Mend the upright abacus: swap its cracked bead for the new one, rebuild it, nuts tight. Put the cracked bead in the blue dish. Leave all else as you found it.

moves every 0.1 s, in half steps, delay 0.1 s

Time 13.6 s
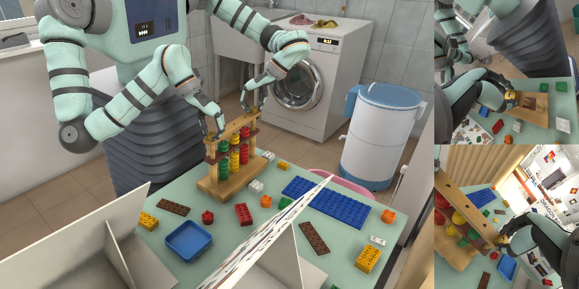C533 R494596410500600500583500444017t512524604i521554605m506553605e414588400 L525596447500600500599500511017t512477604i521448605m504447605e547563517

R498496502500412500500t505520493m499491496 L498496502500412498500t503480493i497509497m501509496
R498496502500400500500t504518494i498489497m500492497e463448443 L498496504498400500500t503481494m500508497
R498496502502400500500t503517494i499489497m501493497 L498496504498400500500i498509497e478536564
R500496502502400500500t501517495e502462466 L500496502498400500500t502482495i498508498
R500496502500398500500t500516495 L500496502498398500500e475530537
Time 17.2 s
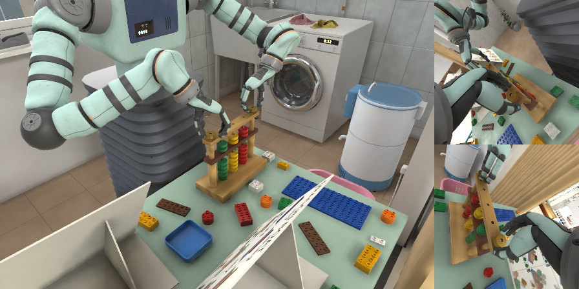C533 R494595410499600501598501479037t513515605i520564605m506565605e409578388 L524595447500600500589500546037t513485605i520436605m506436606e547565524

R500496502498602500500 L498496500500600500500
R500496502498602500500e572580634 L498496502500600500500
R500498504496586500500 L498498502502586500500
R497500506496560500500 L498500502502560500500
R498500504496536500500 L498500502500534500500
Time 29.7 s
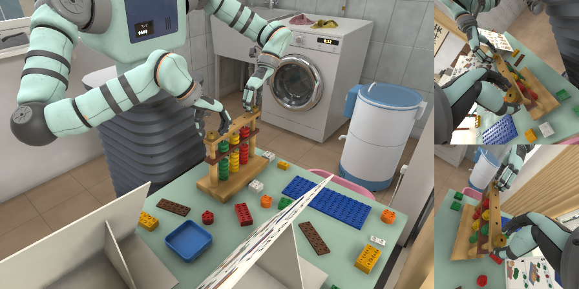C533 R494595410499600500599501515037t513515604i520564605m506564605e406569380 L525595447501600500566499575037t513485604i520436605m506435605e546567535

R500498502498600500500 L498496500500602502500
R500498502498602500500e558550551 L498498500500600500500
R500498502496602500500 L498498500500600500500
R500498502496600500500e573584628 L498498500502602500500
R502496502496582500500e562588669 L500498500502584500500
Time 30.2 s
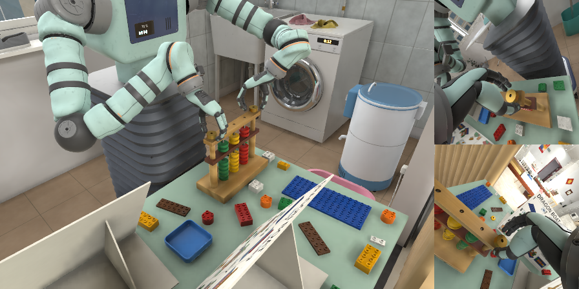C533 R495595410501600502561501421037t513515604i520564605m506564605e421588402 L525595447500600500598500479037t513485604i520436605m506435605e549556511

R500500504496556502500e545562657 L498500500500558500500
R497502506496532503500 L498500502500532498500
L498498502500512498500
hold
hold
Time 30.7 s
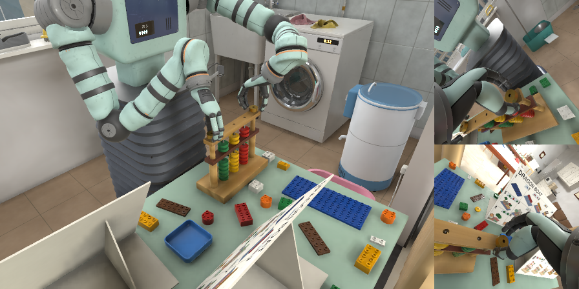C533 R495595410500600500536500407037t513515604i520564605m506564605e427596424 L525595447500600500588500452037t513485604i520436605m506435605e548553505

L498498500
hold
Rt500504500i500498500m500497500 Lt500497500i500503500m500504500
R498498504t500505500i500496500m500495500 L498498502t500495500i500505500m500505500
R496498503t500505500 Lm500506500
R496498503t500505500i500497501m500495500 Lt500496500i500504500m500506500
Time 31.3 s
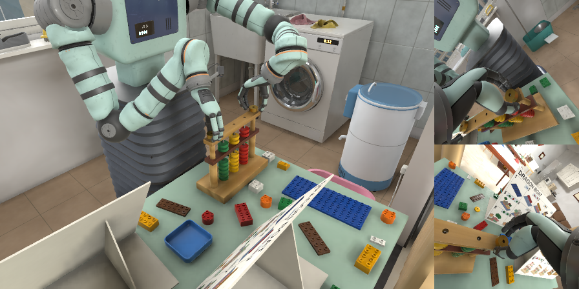C533 R495596410500600500537500407032t513517605i520562605m506562605e427596424 L525596447500600500588500452032t513483604i520439605m506438605e548553504

Rt500504500i500496501m500495500 Lt500497500i500504500m500506500
Rt500504500i500496500m500495500 Lt500497500i500504500m500506499
Rt500504500i500494500m500495500 Lt500496500i500504500m500501499
Rt500499500i500494500m499500500 Li499500500
Ri500495500 Li499501500m500503499
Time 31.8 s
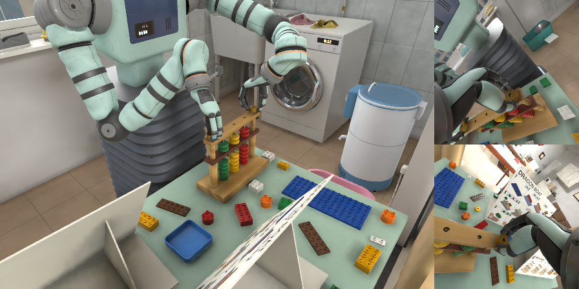C533 R494596411500600500537500407021t513522605i520555606m506556606e427596424 L525596447500600500588500452022t513479604i521444605m506444605e548553504

Rt500505499i499498499m499497499 Lt500493498i499504499m499507498
R498498502500498500500t501512497i499496498m500494498 L498498502500496500500t500490497i499506498m499508497
R498498502500486500500 L498498502500486500500m499507498
R500496502500466498500t500511497i499495498m500494498 L498496502500468500500t501490498i499506499m500507498
R498496500500434498500t500512497i499494498m500493498e451448357 L498496502500434500500
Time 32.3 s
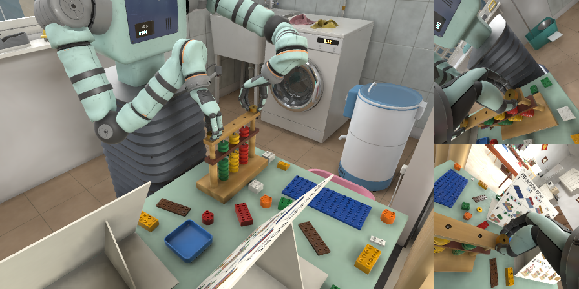C533 R495596411500600499548499412019t513523604i520553605m505555605e424594416 L525596447500600500593500464019t512477604i520445605m505446605e548554507

R498496500502406500500t500513496i499494498m500492497 L498496500500406500500t502489497e501542571
R496496500502396502500t501515495i499494498m500492497 L500496502500396500500t502487496i500506498m500507498
R496494500502394500500t500516495 L500496502500394500500t502485496i499507498
R498494500502392498500i499493498 L498496502498394500500m500508497e488534581
R498494500502392498500e465450459 L498496504498394500500t503485496
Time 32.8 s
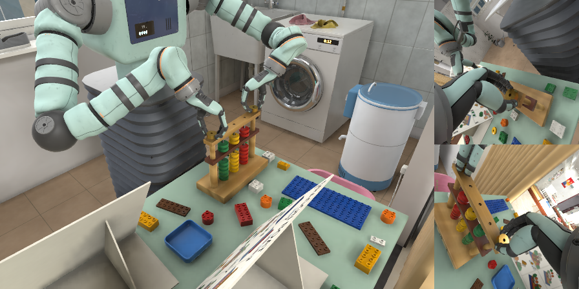C533 R494596411499600499598501479018t514524604i520553605m505555605e410577387 L525596447501600501588499547019t512477604i520445605m506446605e549562524

R498494500502394498500 L500496504498392500500i499507498
R498494498502394498500e513466475 L498496502498394500500e482526546
R500494498502394500500 L498498504498394500500
R500494500502394500500 L498498504498394500500e473536503
R500496500502394500500 L498496502498394500500
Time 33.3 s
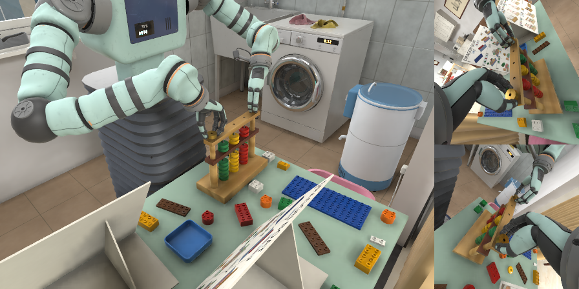C533 R494596411499600499568501573018t514524604i520553605m505555605e409566378 L525596447500600501505499600018t512477604i520445605m506446605e544569538

R500496502500394500500e579478499 L498498502498394500500
R500494502500394500500t498515495 L498498502500394500500e445554435
R500496502500396500500 L498498500500396498500
R500496502500402500500 L496498500500404498500
R500496504500410500500 L496496498498412498500e335582413
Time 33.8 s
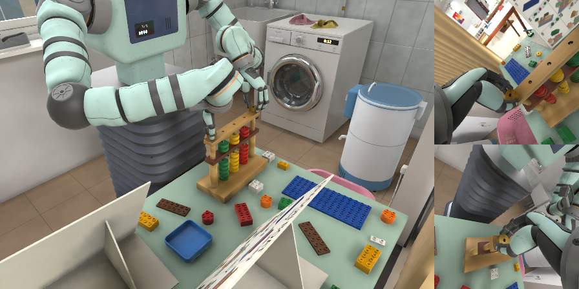C533 R494596410500600500476500597018t513523604i520553605m505555605e429558378 L525596447499600500419499558018t512478604i520446605m506447605e531584526

R502496504500438500500 L498498500500438496500e345558431
R500496504500472500500 L494498503502472496500
L496498502502492498500
R502496504i499495499
Rt499515496 Lt504485496
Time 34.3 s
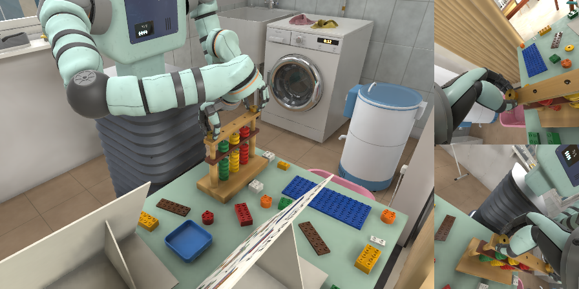C533 R494596410500600500442500581018t513523604i520552605m505555605e439553379 L525596447500600500403500524018t511477604i520445605m506446605e503596513

Rt499507498i499497499m500496498 Lt502493498i499503499m500504499
R500496504500502500500t500499500i500500499m500499500 L498498502500502500500t500501500i500499500m500500501
R500494504500512500500i500501500m500501500 L496496502500512500500m500499500
R500492504500526500500t500499500i500502500m500502500 L498492502500526500500t500502500i500499500m500498499
R500492502498550500500t500499500i500502500m500502500 L498492500500552500500t500502500i500498500m500498499e613462548
R500494502498580500500t500497500i500503500m500503500 L498494500500580500500t500504500i500497500m500497500e662428576
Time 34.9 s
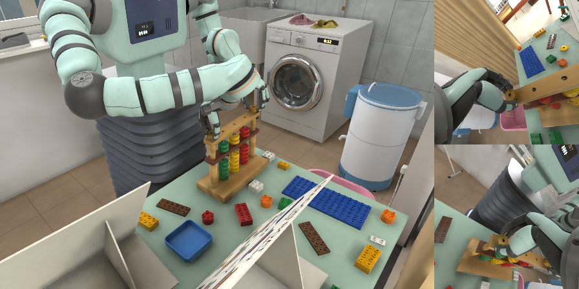C533 R494595411500600500450500587022t513521604i521554605m505556605e438554379 L525595447500600500406500534022t511479604i520443605m506444606e507595515

R500496502500596500500t500493500i500509500m500507500 L500496504500596502500t501507500i500493500m500492500
R498498502502600500500e422540497 L500496504500600502500t501505500
R498498500502600498500t499497500 L500494502500600502500m500495500e563442564
R498498500500600498500 L498494502500602504500
R498498500500600498500 L500494500500602504500e533458530
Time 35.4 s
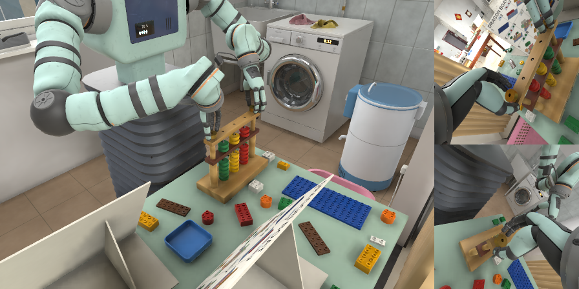C533 R494595410499600500544501590037t513514604i521564605m506564605e414563377 L524595447501600501475499597036t512485604i520436605m506435606e541573537

R500498500500600498500e447520508 L502496500498602502500
R500498502500600500500 L502496500498600502500
R498498502500600500500e480528518 L502496500500600502500e518474466
R500498502500598498500 L500496500500600502500
R500498502498600498500 L498496500500602502500
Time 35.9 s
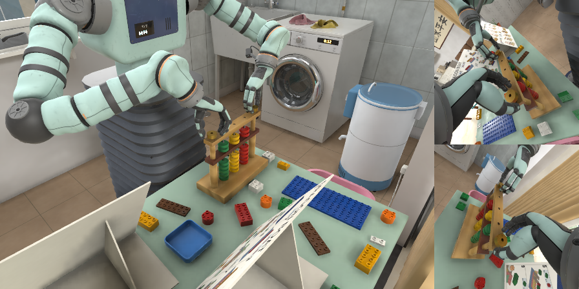C533 R494595410499600500599501515037t512515604i521564605m506564605e406569380 L525595447501600500566499575037t512485604i520436605m506435606e547565532

R498498502498600500500e542546537 L498498500500600502500
R500498502498602500500 L498498500500600500500
R500500502498602500500 L500498500502602500500e500468413
R500498502498600500500e572584622 L500496500502602500500
R503496504496582500500e562602685 L498498500500584500500
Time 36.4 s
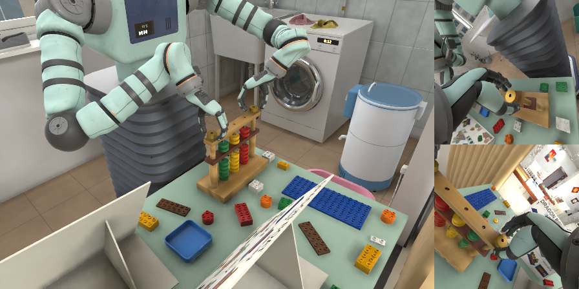C533 R495595410500600502575501434037t512515604i521564605m506564605e417581391 L525595447500600500600500498037t512485604i520436605m506435606e549558515

R499500506496556502500e545574681 L496500502500558498500
R493504505496532503500 L498500502500532498500
R496500503496512503500
hold
hold
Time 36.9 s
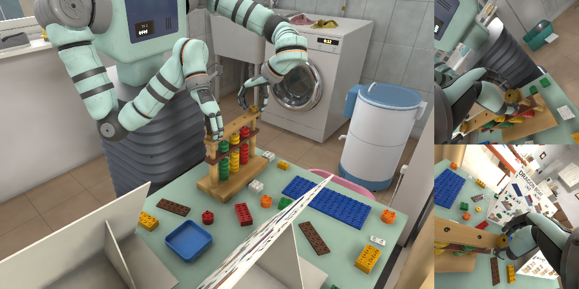C533 R495595411500600501537501407037t512515604i521564605m506564605e427596425 L525596447500600500588500453037t512485604i520436605m506435606e548553505

R500498500
hold
Rt500504500i499497500m500496500 Lt500497500i500503500m500504500
Rt500505500i499496500m500495500 Lt500495500i500505500m500506500
Rt500505500i500496500m500495500 Li500505500m500506500
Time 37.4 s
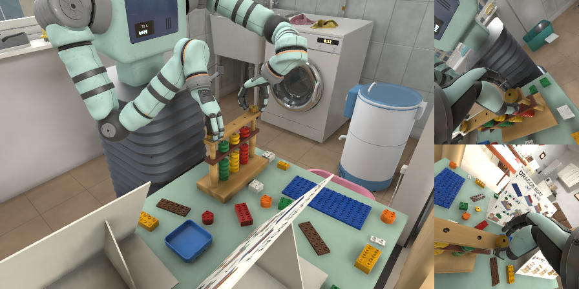C533 R495596410500600500537500407035t512515604i520564605m505563605e427596424 L525596447500600500588500453036t512485604i520436605m506436606e548553505

Rt500505500i500496500m500495500 Lt500496500i500505500m500506500
Rt500504500i500496500m500495500 Lt500496500i500505500m500506500
Rt500501500i500496500m500495500 Li500505500m500506499
Rt500499500i500496500m500495500 Lt500496500i500501500m500501499
Ri500496501m500500499 Lt500499500i500501500m500502499
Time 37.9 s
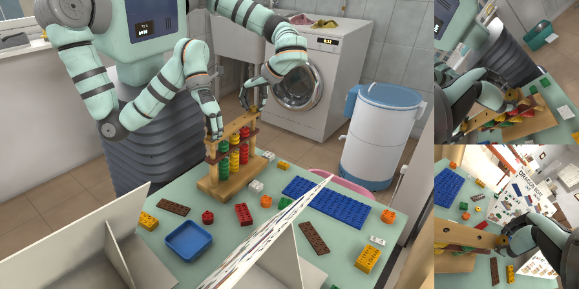C533 R495596410500600500537500407023t513521605i520557605m506556606e427596424 L525596447500600500588500453022t512479604i520443606m506444606e548553505

Ri500496500m500500499 Lt501493498i499504499m499505498
Ri500495500 Lt501488496i499508498m499509497
Rt500503500i500498500m500498500 Lt501485495i499509497m499510496
Rt501508499i499496499m500496499 Lt501486496m500509497
Rt501509498 L498496502t501488497m500507498
Ri499495498m500496498 Lt501491498i499506498m500506498
Rt501509498m499495498
Rt501511497i499494498m499494498
hold
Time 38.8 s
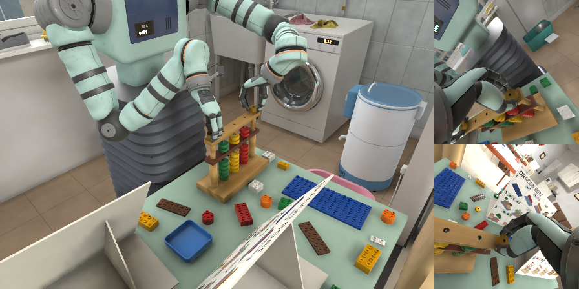C533 R495596410500600500537500407020t513521604i520553605m506555605e427596424 L525596447500600500588500453019t512477604i521445605m505446605e548553505

hold
R498496502
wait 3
R498496502500498500500 L498496502500498500500
R498496502500486500500 L498496502500486500500
R500496502500466498500 L498496502500466500500
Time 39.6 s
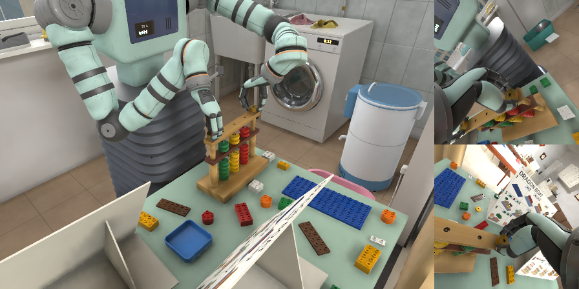C533 R495596410500600500539500408019t513522604i520553605m505555605e427596424 L525596447500600500589500455019t512477604i521445605m505446605e548553505

R498496502500434498500t500511497i499494498 L498496502500434500500
R496496500500408500500t500512497i499494498m500493497 L498496502500408500500t502488497i498506499
R496496500502396502500t499514496i499494498 L500496502500396500500t503487497i498507499m500506498e498542582
R496494500502392500500t498515496m500493497e434428411 L500496502500394500500t503485496m500507498
R496494500502392498500 L498496504498394500500i499508498
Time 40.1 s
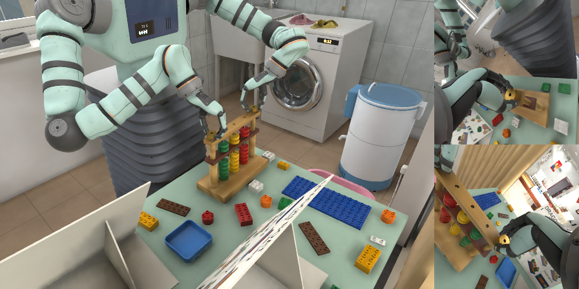C533 R495596411499600499592501460018t514522604i520551605m505554605e414580391 L525595447501600501596499529019t511477604i520445605m505446605e549561519

R496494498502394498500 L498496504498394500500
R498494498502394500500e488456466 L500496502498394500500m500508497e484526563
R498494498500394500500 L500496502498394500500
R498494498502394498500e532470482 L498498504498394500500e479528528
R500494498502394498500t497513496i499493498 L498498504498394500500
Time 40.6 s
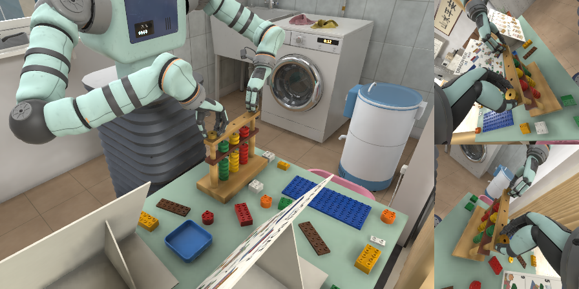C533 R494596411500600499576501565017t514523604i520552605m505555605e409566378 L525595447500600501516499599018t512477604i520445605m506446606e544569538

R500494500502394500500 L498498502498394500500e470540480
R500494502500394500500 L498498502498392500500
R502496502500394500500e588472505 L498498502500392500500
R502496502500396500500 L498498502500396498500e421568422
R502494504500406500500 L498498502500406498500t504485495i498508497m499507497
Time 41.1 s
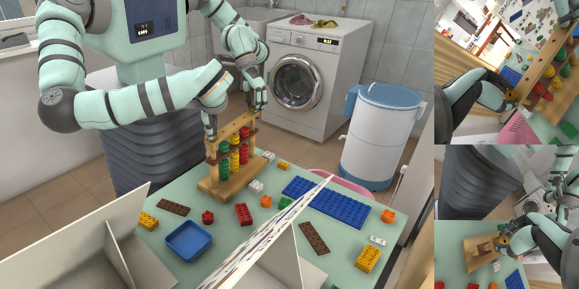C533 R494596410501600500486500599018t513522604i520551605m505554605e429558378 L525596447499600500425499566018t511477604i520446605m506447605e531583526

R502494504500414502500 L498496500498416498500e350578421
R502496504500434502500 L498498500500436496500e343560431
R501496506500468500500 L496498503502468498500
hold
hold
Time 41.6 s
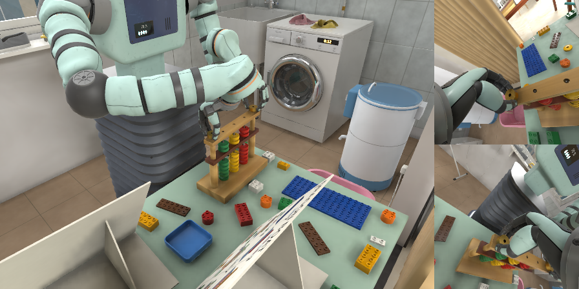C533 R494596410500600500443500582018t513522604i520551605m505554605e439553379 L525596447499600500403499525018t511477604i520445605m505447605e503596513

R503496504498498500500 L500498500500500498500
Rt497515495i499495498
hold
Rt498508498i500497499m500496499 Lt503491498i499504499m500504499
Rt500501500i500499500m500499500 L498496502500502500500t500499500i500501500m500501500
R501494506500508500500t500499500i500501500m500501500 L498496502500510500500t500501500i500499500m500499500
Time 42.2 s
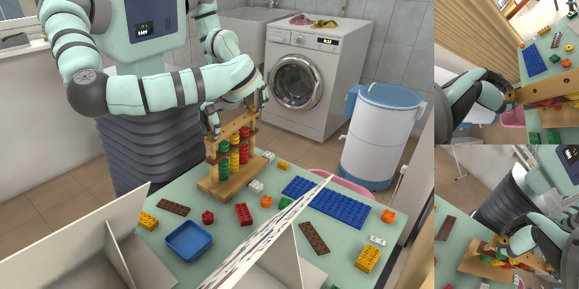C533 R494596410500600499442500582018t513522604i520551605m505554605e440553379 L525595447500600500403500525019t511477604i520445605m505446605e503596513

R501492506500522500500t500498500i499501500m500501500 L500494502500522500500t500501500i500498500m500498500
R502492504500544500500t499498500i499502500m500502500 L500492500500544500500t500502500i500498500m500498500
R502494502500574498500t499498500i500502500m500503500 L500494500500574500500t500502500i500497500m500497500
R502496502500594498500t500493500i500511500m500508500e428540493 L500496502500594502500t501507500i500493500m500491499
R500496502502600500500t500494500i500512500 L500496504502600502500t501507500i500494500m500492499e609422580
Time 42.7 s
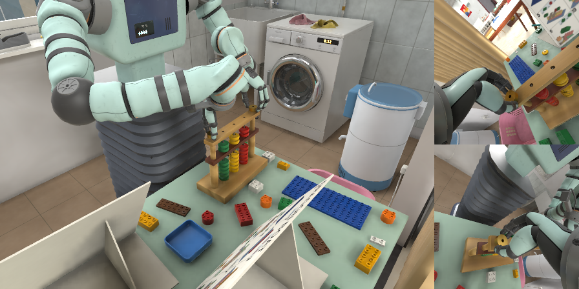C533 R494595411500600499493501600028t513517604i520557605m505559605e428558377 L525595447501600501430500572029t511482604i520440605m505441605e531584527

R498496500500600500500t500497500i500508500 L500494504500602502500
R498498500500600498500i500502500 L498494502500602504500t501501500e546450554
R498498500500600498500 L500494500500602504500
R498498500500600498500e443522507 L502494500498602502500e529464514
R500498500500600498500 L502496500498600502500
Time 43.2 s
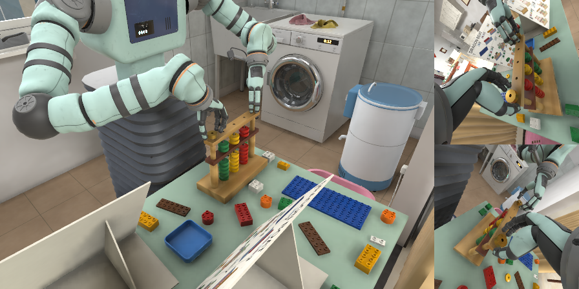C533 R494595410499600499578501562037t513514604i520564605m505564605e409564377 L524595447501600501520499598037t513486604i520436605m505436605e544570538

R500498502500600498500e474528517 L500498500500600502500e520474470
R500498502500600498500 L500496500500600502500
R500498502500602498500e517538528 L498496500500602502500
R500498502498600500500 L498498500502600502500
R500498502498600500500e557550545 L498498500502600502500e506472418
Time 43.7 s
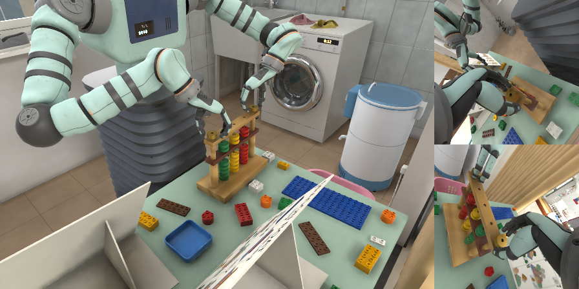C533 R495595410499600501596501471037t513514604i520564605m505564605e410573383 L525595447500600500592500540037t513486604i520436605m505436605e549562525

R500496500498600500500 L500496500500600500500
R500496502498598500500e572576601 L498496500500600500500
R503496504496586498500e565598661 L498498500500588500500
R502500502496562500500e548586685 L498500502500564498500
R498504504496540503500 L498500502500538498500
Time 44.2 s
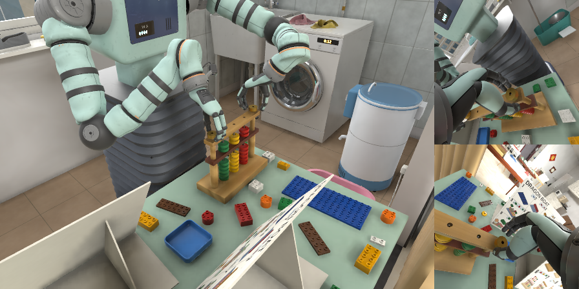C533 R496595409502600502544501410037t513514604i520564605m505564605e425594417 L525595447500600500591500459037t513486604i520436605m505436605e548554506

R495502505496518503500 L498498502500516500500
hold
L498498498
L498498498500500498500
hold
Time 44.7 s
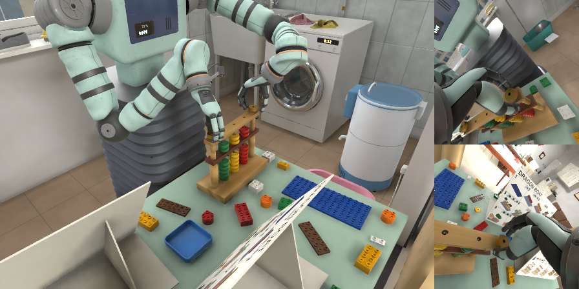C533 R495596410500600500537500407037t513514604i520564605m505564605e427596423 L525596446500600500588500452037t513486604i520436605m505436605e548553504

Rt500505500i500495500m500496500 Lt500495500i500504500m500504500
Rm500495500 L496496503
Rt500505500i500495500m500495500 Lt500495500i500504500m500504500
R498498502t500504500i500495500m500495500 Lt500496500i500504500m500504500
Rt500504500i500495500m500495500 Lt500497500i500504500m500504500
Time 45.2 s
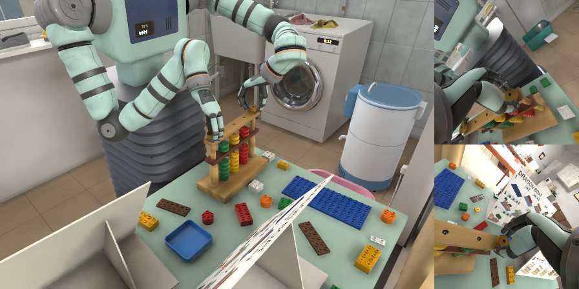C533 R495596410500600500537500407026t513519604i520558605m505558605e427596423 L524595447500600500588500452027t513480604i520441605m505440605e548553505

Rt500499500i500495500m500495500 Lt500497500i500504500m500504500
Ri500494500m500495500 Lt500496500i500499500m500504500
Ri500494500m501500500 Li500499500m500504500
Rt500503499i500498499m500498499 Lt500499500i500502500m501500500
Rt500510498i499497498m500496498 Lt500494498i500506499m500503499
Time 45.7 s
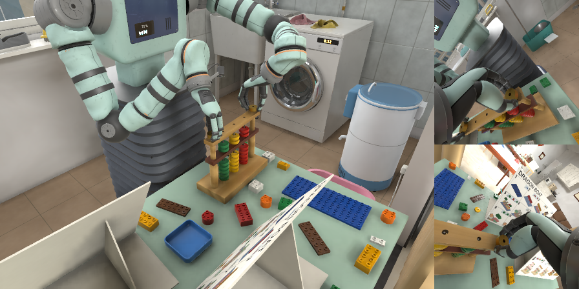C533 R495596410500600500537500407022t513519604i520552606m505555606e427596423 L524595447500600500588500452022t513478605i520442605m505444605e548553505

R498496504500496500500t501513498i499495498m500494498 L498498502500496500500t500492498m500504498
R498496502500484500500m500494498 L498498502500482500500t500491498i499506499m500505498
R498496502500460500500t501510498 L498498502500460500500t501491497
R498496502500428500500t500511497i499494498m500493497 L498498502500428500500t501489497i499506498m500506498
R498496500502404500500t500512497m500492497 L498496500500404500500t503487497i499507498e501542573
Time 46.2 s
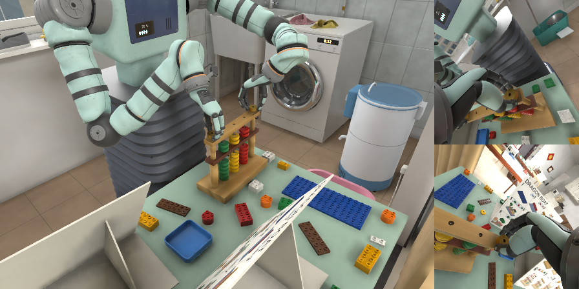C533 R495596410500600499557499418018t514522604i520552605m505555605e424594414 L524595447500600500597500474020t512477604i520444606m505445605e548555508

R496496500502394500500t499514496i499494498 L498496502500396500500t503486496i499508498m499506498
R496494500502392500500t499515496 L498496502500394500500t504484496
R496494500502392500500 L498496502498394500500e488532579
R496494498502394498500e468454464 L498496502498394500500i498509497m500506498
R498494498502394498500 L498496502498394500500
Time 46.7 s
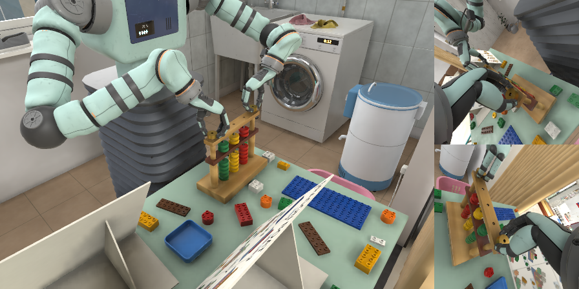C533 R495596411498600499600502504018t515522604i520551605m506554605e408573383 L525595447501600501574499568018t512476604i521444605m505446604e548564529

R498494498502394498500e517466476 L498496502498394500500e481528542
R500494498502394498500 L498498502498394500500
R502494498502394498500t497514496m499492497e558476491 L498498500498394500500e474536499
R502496498500394500500 L498498500498396500500
R500496502500394500500 L498498502498394498500e460548451
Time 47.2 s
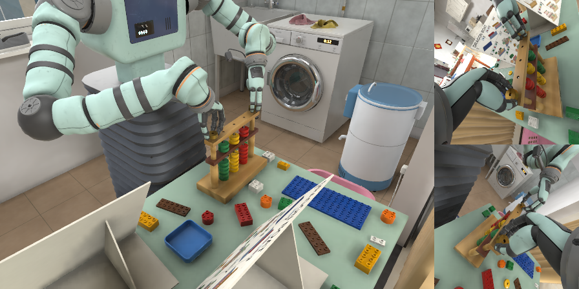C533 R494595410500600499540501592017t514522604i520551605m505554605e417563377 L525595447500600501472499596018t512476604i520445605m505447604e541574536

R500496502500394500500 L498498502500394498500
R502496502500396500500 L498498500500398498500e415570421
R503496504500404502500 L498498498498406498500
R503496504500414502500 L498498498498414496500t504484495i499508498m500504499e325580416
R501496506500444500500 L496498502502444496500
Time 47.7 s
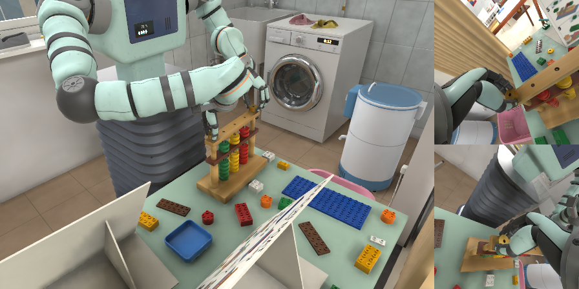C533 R494595410500600500450500587018t515521605i520550605m505553605e438553379 L525595447499600499406500534018t511477604i520445605m505447604e511594516

R501496506500478500500t496516495i499496499 L494500503502478498500
hold
hold
Rt496513496m500494497 L500498500t505486496
R501496506500504500500t498505499i500498499m500497499 L498498500502506500500t502494498i499503499m500502499
